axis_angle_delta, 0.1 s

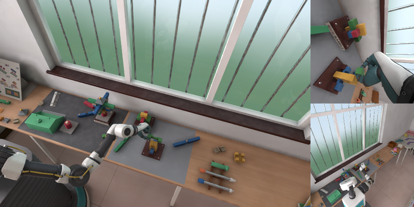R 509 -660 135, 0 -64 -77, 100 -1 2, 10, tips 16 28 124, 15 62 126, 7 45 63, -10 43 56, -22 41 51. Base. Camera -100 -854 1228, 62 17 -77, 31 -95 4

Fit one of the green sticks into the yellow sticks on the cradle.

position: -0.1 0.1 -0.4; rotation: -0.89 0.46 0.00 1.6; gripper: 0.0; thumb: 0.1 1.4 -0.4; index: 0.2 -1.3 -0.4; middle: 0.0 0.0 0.0; ring: 0.0 0.0 0.0; little: 0.1 -0.1 0.0
base: 0.0 0.0 0.0
